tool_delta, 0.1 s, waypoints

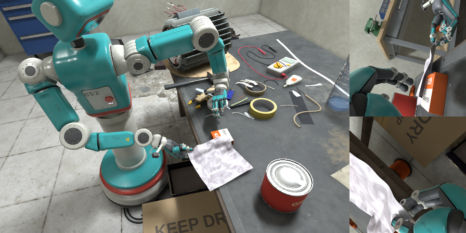R 3 535 434, 97 -21 -11, 21 98 -2, 0, tips 11 27 81, 16 36 82, 4 35 82, -6 27 41, -14 26 37. L 111 502 560, 12 79 -61, 44 51 74, 44, tips 10 -4 82, 16 -58 83, 4 -58 83, -7 -27 44, -14 -26 39. Camera 552, -6 66 75, 100 10 0

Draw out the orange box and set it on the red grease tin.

R500500500500500500501t500502499i500499500m500499500l500500500 L500500500500501577499t500500500i500500500r500500500l500500500
